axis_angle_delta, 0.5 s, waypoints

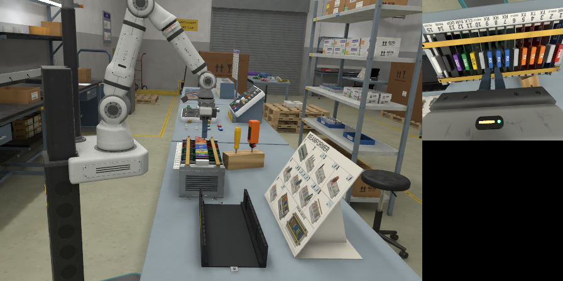R 398 -118 199, 0 1 -100, 42 91 1, 8. Base. Camera -250 -1379 549, 46 85 -26, 88 -46 5

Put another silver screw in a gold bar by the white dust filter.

position: -2.6 -14.1 -2.1; rotation: -0.96 0.27 -0.01 0.5; gripper: 0.0
base: 0.0 0.0 0.0
